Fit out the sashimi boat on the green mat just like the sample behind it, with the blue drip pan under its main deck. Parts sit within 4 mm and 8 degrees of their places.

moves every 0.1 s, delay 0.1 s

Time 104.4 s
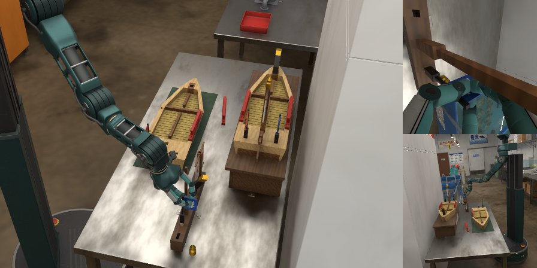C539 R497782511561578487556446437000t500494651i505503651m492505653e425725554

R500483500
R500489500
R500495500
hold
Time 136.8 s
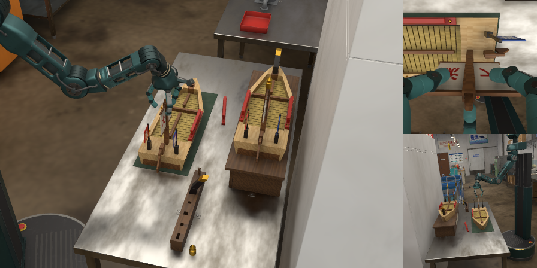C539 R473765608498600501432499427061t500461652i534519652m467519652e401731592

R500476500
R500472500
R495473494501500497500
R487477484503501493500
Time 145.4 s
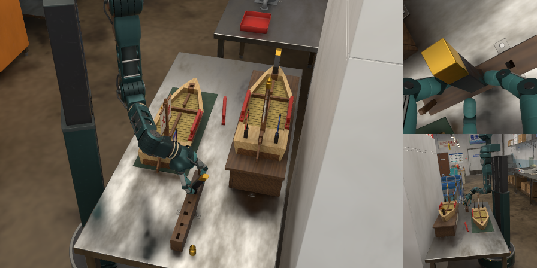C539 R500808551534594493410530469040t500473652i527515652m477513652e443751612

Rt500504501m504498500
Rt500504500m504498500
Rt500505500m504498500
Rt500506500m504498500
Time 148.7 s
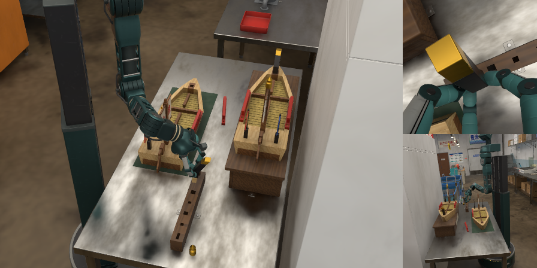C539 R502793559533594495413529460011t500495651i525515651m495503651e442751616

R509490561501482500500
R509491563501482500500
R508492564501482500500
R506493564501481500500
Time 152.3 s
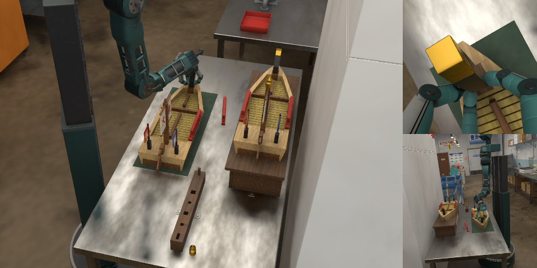C539 R492802706508593535531531410011t500495651i525515651m495503651e450750620

Rt500521485i471483484m527485477
Rt500508496i489494496m510494494
Rt500499500i500500501m499500500
Rt500499500i501500500
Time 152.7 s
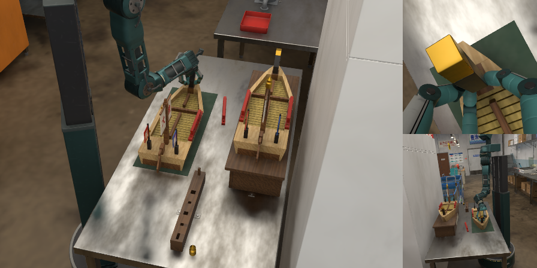C539 R492802706508593535531531410013t500494651i526515652m494503652e450750620

Rt500498500i501500500m499501500
R501501500t500498499i501500499m499501499
Rt500493500i504502500m494503500
Rt500481500i511506500m484509500
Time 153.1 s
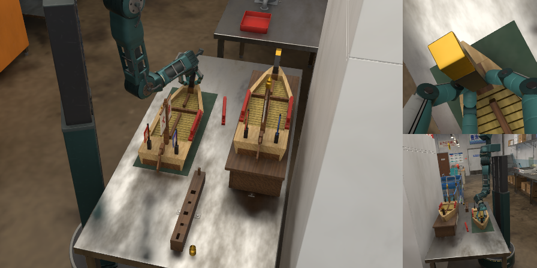C539 R492802705508593535531531410018t500491651i528516652m492505652e450750620

Rt500475500i515508500m476514500
Rt500478500i515509500m479512500
Ri509505500m488507500
Rt500495501i503502500m495503501
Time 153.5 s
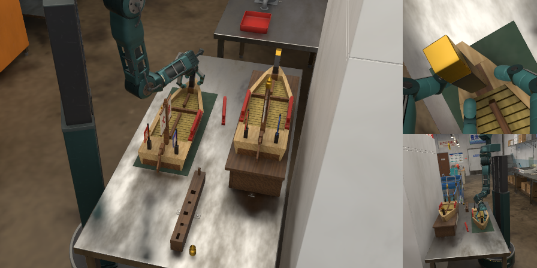C539 R493802706508593535531531410063t500465652i543525652m470517652e450750620

Ri499499500
Ri497498500
Ri496498500
Ri496498500
Ri496498500
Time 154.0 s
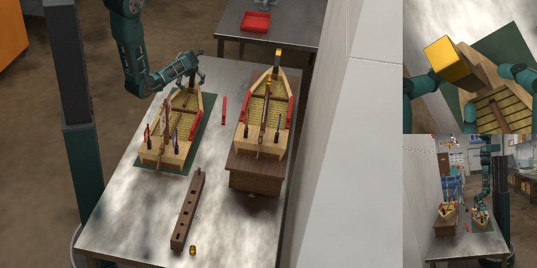C539 R493802706508593535531531410066t500462653i542524652m467519653e450750620

Ri496498500
Ri496497500
Ri495497500
R500498499i495497500
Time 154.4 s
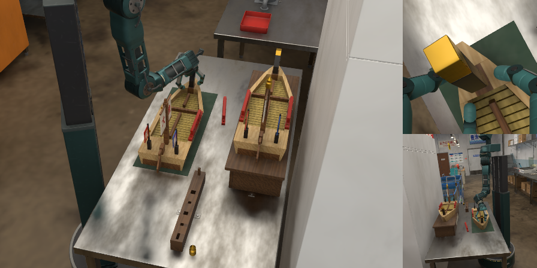C539 R493802706508593535531531410063t500462653i538522652m467519653e450750620

R499490496i495497500
R498482493i497498500
R497477489499498501500
R498475485497497502500
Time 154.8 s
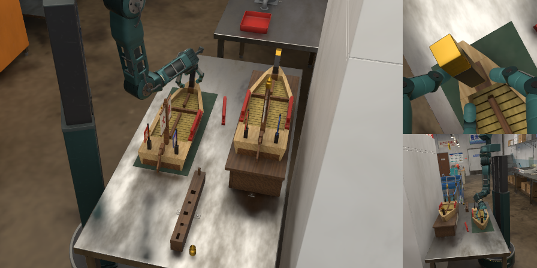C539 R492797704508593535531531410059t500462653i533519652m467519653e449751618

R509476478494498504500
R524481474490499505500
R538494480483499502500
R546507488476499498500
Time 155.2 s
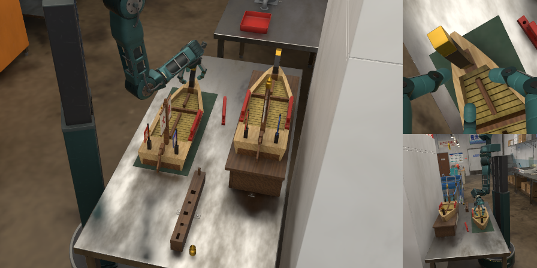C539 R496789695503596527532525409059t500462653i532519652m467519653e452750620

R547514492473498498500
R544516492473495501500
R542516488476494504500
R540513484479495506500
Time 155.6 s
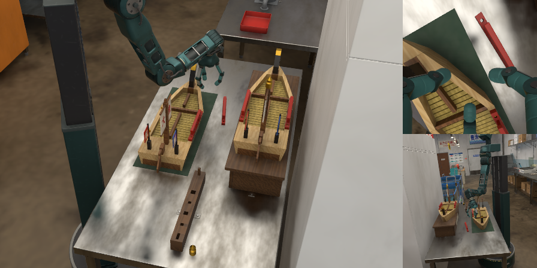C539 R518795689504599487538486408059t500462653i532519652m467519653e475740639

R532509484484496506500
R523506487490497505500
R512504492495498503500
hold
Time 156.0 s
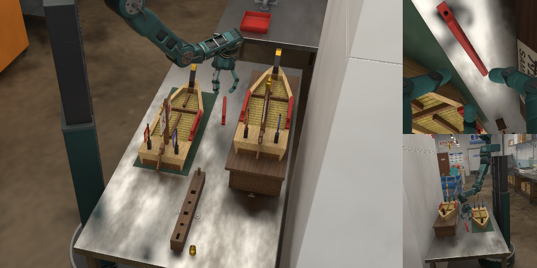C539 R530798683497594467544471415059t500462653i532519652m467519653e488729647

hold
hold
R499500500
hold
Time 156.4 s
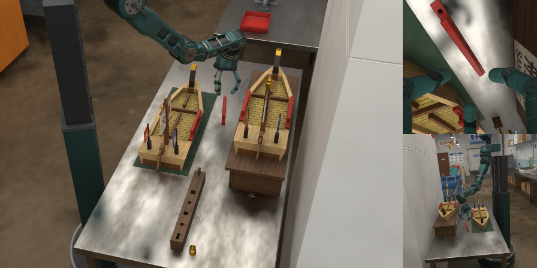C539 R530798683497594466544471415059t500462653i532519652m467519653e488729647

R500505500e500505500
R500513500e500513500
R500521500e500519500
R500524500e501521501
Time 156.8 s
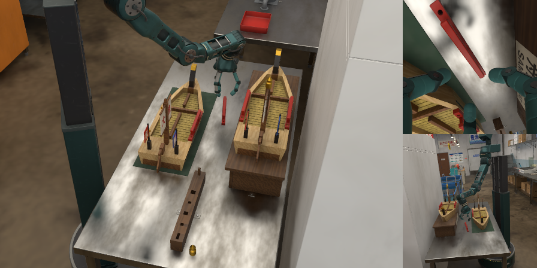C539 R530802683497594466544471415059t500462653i532519652m467519653e488734647

R500524500e501521501
R500519500e500521500
R500511500e499517500
R500503500
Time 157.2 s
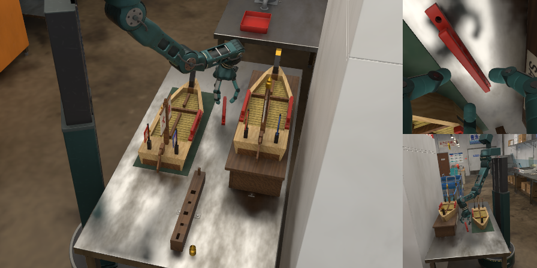C539 R530811683497594466544471415059t500462653i532519652m467519653e488742647

hold
hold
hold
hold
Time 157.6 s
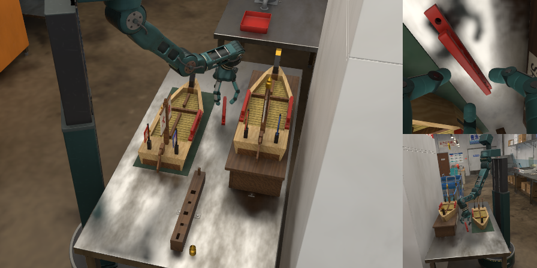C539 R530811683497594466544471415059t500462653i532519652m467519653e488743647

hold
R500500500499501500500
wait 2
R500500499
hold
R500501499t500503500i498499500m503498500
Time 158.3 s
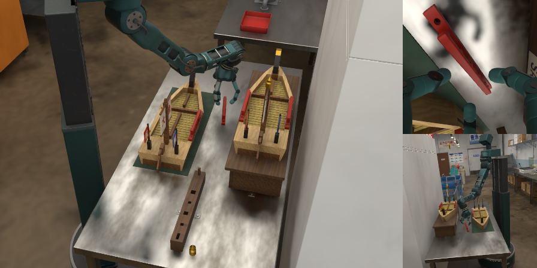C539 R530811683497594465544470415059t500462653i532519652m467519653e488742647

R499506500501499499500t500505500i496498500m505497500
R499512500t500505500
R499515500t500505500i496498500m505497500
R501513501t500504500i496498500
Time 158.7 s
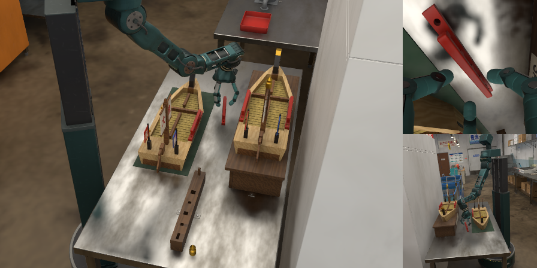C539 R530815683498594466544470415050t500467652i529517652m472516653e488743647

R501508500t500504499i496497499m505497499
Rt500510497i488493496m513493495
R500500500t500502500i498499500m502499500
Rt500498501i502501501m497502501
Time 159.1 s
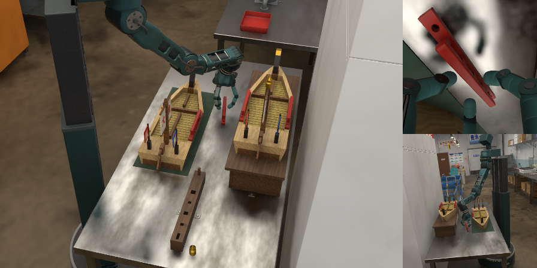C539 R530818683498594466544470415037t500473651i524514651m477513651e489742648

Rt500499501i502501502m498501502
Rt500503501i498499501m502499501
hold
Rt500504500i496498500m504498500
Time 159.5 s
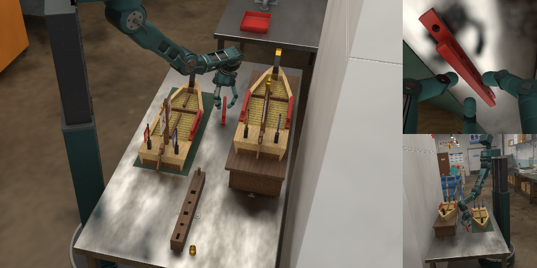C539 R530818683498594466544471415036t500474652i523513652m478513652e489742648

Rt500505500i496498500m504498500
Rt500505500i496498500m504498500
Rt500505500i496498500m504498500
Rt500505500i496498500m504497500
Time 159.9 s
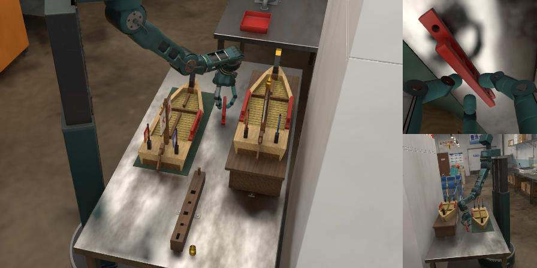C539 R530817683498594466544471415024t500481653i518511652m483510652e489742648

Rt500505500i496498500m504497500
Rt500505500i496498500m504497500
Rt500505500i500500499m501500500
Rt500510495i485491492m514492492
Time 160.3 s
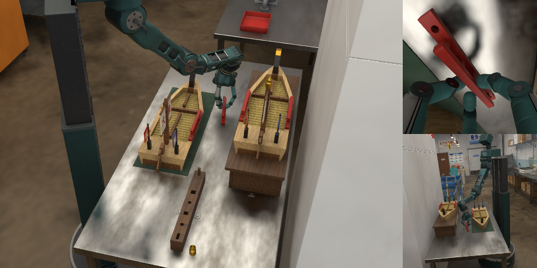C539 R530817683498594466544471415016t500486653i516509653m487508653e489742648

Rt500520487i471483479m526485480
Rt500527480i462478467m534480469
R500499500i463478469m529483473
R500493500t500521485m528484475
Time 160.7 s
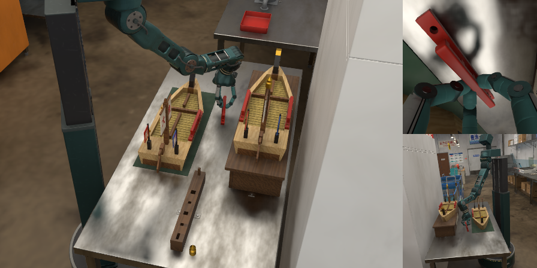C539 R530818683498594466544470415005t500494648i516509652m494504648e489742648

R499488500
R499485500
R500483499
R500483500
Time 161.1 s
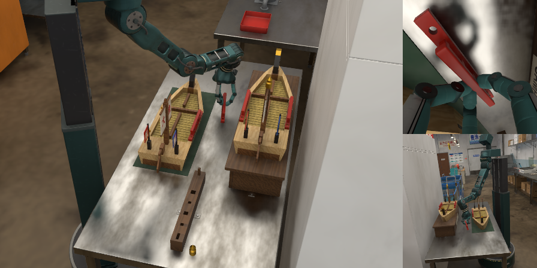C539 R530812683498594466544471415005t500494648i516510652m494504648e487743647

R500486500
R500492500
hold
hold
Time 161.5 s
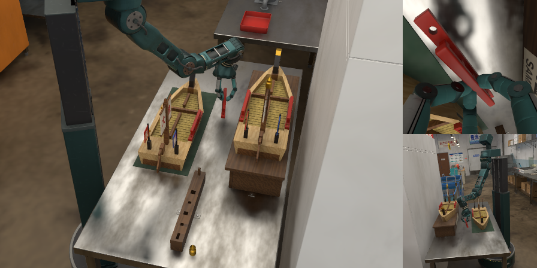C539 R530808683498594466544471415005t500494648i516510652m494504648e487744646

R493492501499501498500
R485483502498502496500
R475477502497503494500
R467472502496505493500
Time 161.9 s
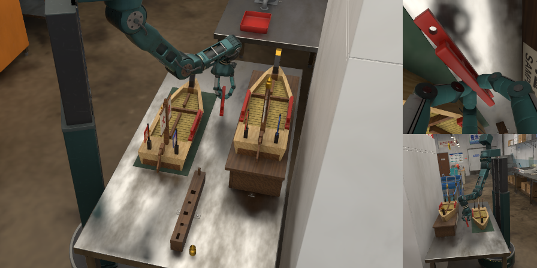C539 R527804683500594465542468415005t500494648i516510652m494504648e484746646

R458469502495506492500
R451468502495506491500
R447473496497508490500
R445479488501509490500
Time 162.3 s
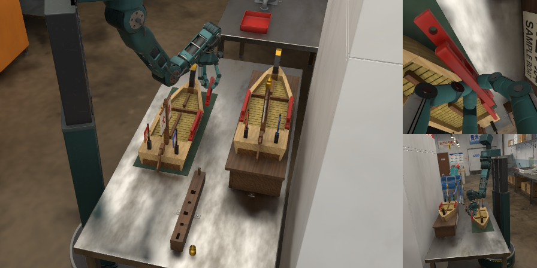C539 R508790683510591459529458414005t500494648i516510652m494504648e466755643

R446490478504508495500
R448500470506505501500
R451508465505503505500
R454511462503501508500
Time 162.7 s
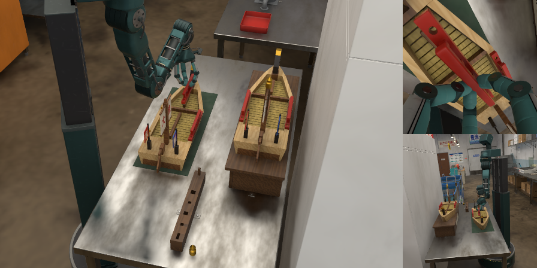C539 R485787673511593465518463409005t500494648i516510652m494504648e452763627

R456513461499499509500
R459514462497498508500
R464514465496497506500
R469513469496497505500
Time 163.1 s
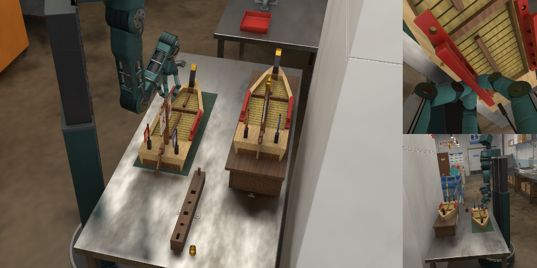C539 R467792656502593464524464410005t500494648i516510652m494504648e441764608

R477512476497498504500
R485511484498498502500
R492507492
hold
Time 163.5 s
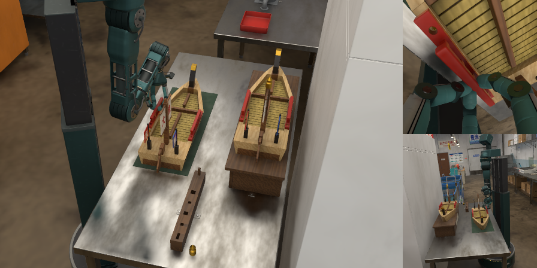C539 R458797646499592460528462412005t500494648i516510652m494504648e437763599

hold
hold
R501503500
R501507500
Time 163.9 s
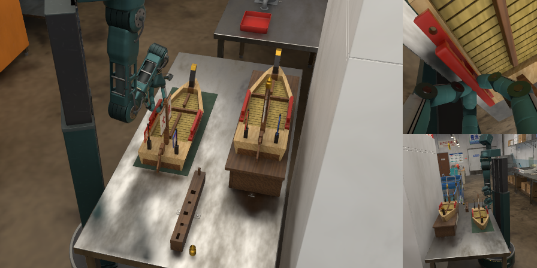C539 R458798646499592460528462412005t500494648i516510652m494504648e437763599

R501509500
R500508500
R500508500
R500507500
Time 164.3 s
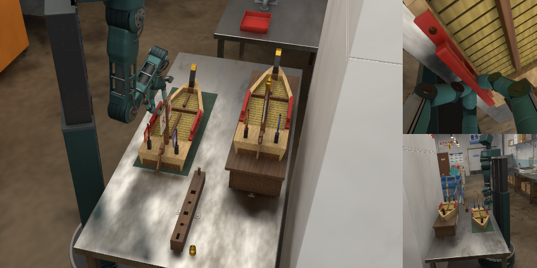C539 R458801646499592460528462412005t500494648i516510652m494504648e436763598

R500504500
hold
R500500500
hold
Rt500519486i463479470m527484476
Rt500511492i471484480m518490485
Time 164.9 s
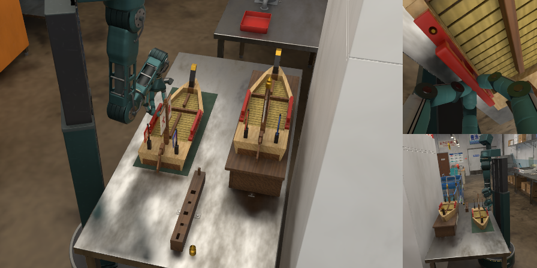C539 R458803646499592460528462412005t500494648i516510652m494504648e436763597

Rt500493500i491495494m499501498
Rt500480504i506503500m484509504
Rt500478505i508505500m481511505
Rt500479505i509505501m480511505
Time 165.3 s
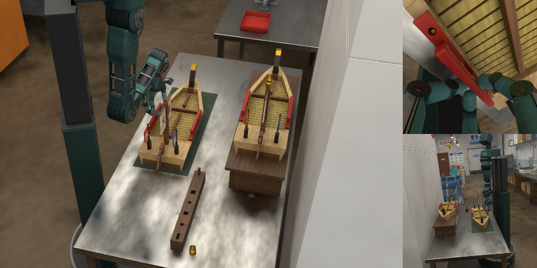C539 R458803646499592460528462412027t500478651i520511652m483510651e436763597

Rt500493502i505503501m490506502
Rt500499500m498501500
R500499500t500503499
R500490500
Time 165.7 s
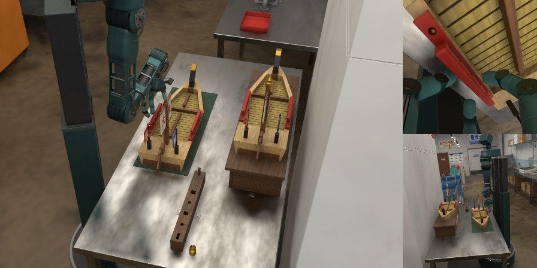C539 R458803646499592460528462412042t500471653i525514653m474515653e436763597

R501481500500501500500i499500500
R506478499502507500500
R511479497505514500500
R518481494506520498500
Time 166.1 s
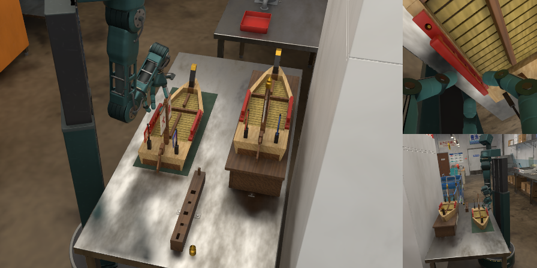C539 R461794646495593464519465408040t500472652i524514653m475514653e436763600

R524484491506524497500
R529488489505527496500
R532492487505527495500
R534495485504527495500
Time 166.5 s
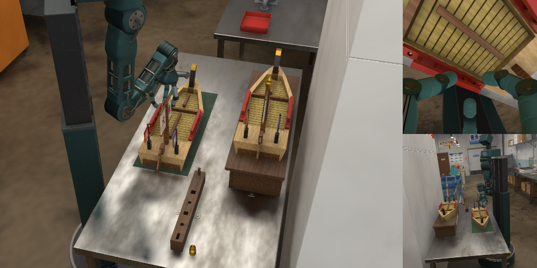C539 R472789642488596475482474405040t500472652i524514653m475514653e433763603

R535496483504527495500
R535497481505526494500
R534497477506526493500
R532497473506526493500
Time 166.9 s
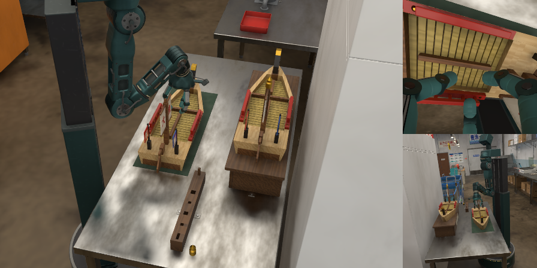C539 R487787634488599489445484418040t500472652i524514653m475514653e432763608

R530497469506526493500
R526497462507526492500
R521496454507525492500
R514496446506525492500
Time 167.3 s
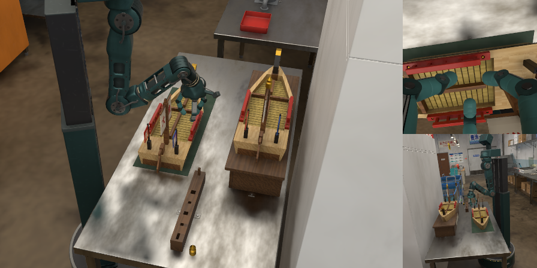C539 R499786619496600503417499444040t500472652i524514653m475514653e431763614

R509496440505524492500
R503497437505523491500
R498498436505522491500
R493501437505521491500
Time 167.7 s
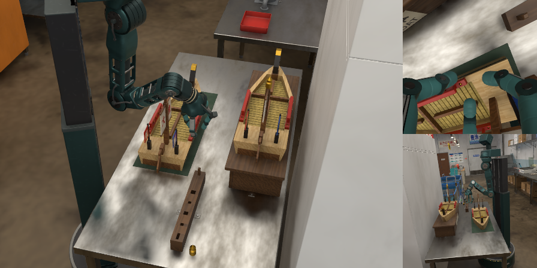C539 R501784593511599511404513477040t500472652i524514653m475514653e435764619

R489503437504520490500
R485505438504519490500
R481507439504517491500
R480509440504515492500
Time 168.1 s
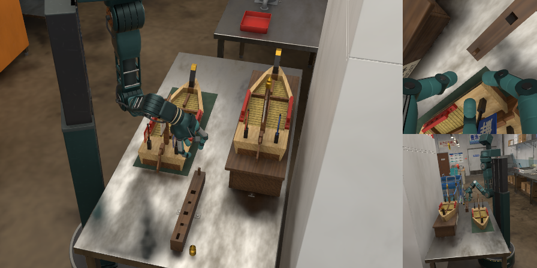C539 R496786567528595513404528506040t500472652i524514653m475514653e442764616

R481510440505514493500
R484510439506512496500
R488510438507509499500
R495510438507508504500
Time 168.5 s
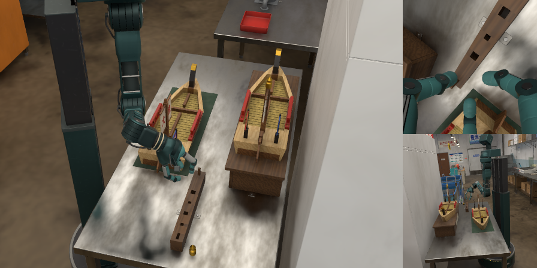C539 R490790541537591517409533525040t500472652i524514653m475514653e445763598

R501511439505509508500
R508513440501512512500
R512517442498515514500
R516520444496517516500
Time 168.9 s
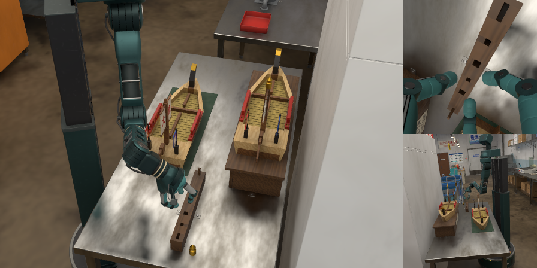C539 R493796515526595516411518542040t500472652i524514653m475514653e450756577

R518522447495518517500
R517523455493517516500
R514523465493516514500
R511520477494513511500
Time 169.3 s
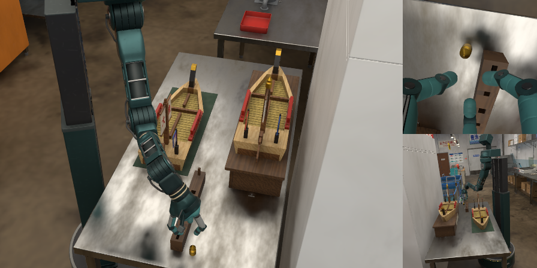C539 R499806495507600505422502562040t500472652i524514653m475514653e459749566

R508515486495509507500
R504509494496504504500
hold
hold
